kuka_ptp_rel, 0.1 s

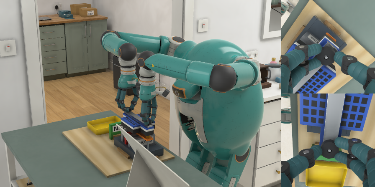R joints 103 44 -72 103 102 -91 72, 409 -37 174, -1 0 -100, 99 16 -1, 17, tips 0 -17 145, 12 18 146, -12 16 146. L joints 100 57 -71 109 102 -92 -69, 415 122 174, -1 0 -100, 79 61 -1, 17, tips 0 17 145, 12 -17 146, -12 -17 146. Torso joints 478. Base. Camera 1219 1401 797, -49 -81 -32, -86 52 0

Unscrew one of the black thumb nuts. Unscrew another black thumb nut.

R: PTP_REL {A1 -0.51, A2 -0.39, A3 0.86, A4 -0.34, A5 -0.51, A6 -1.06, A7 -12.39}
R: GRIP(2.4)
L: PTP_REL {A1 0.26, A2 0.14, A3 -0.41, A4 -0.17, A5 0.44, A6 0.24, A7 11.98}
L: GRIP(2.2)
